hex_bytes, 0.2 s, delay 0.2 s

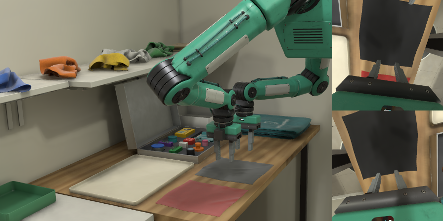R 270 520 1683, -3 100 -7, -85 1 53, 40. L 182 511 1542, 3 100 7, 85 1 -53, 40. Base. Camera 585, -1 21 98, 100 4 0

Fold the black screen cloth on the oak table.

7F0808871800800800B187E1813889800800800B0C800800800
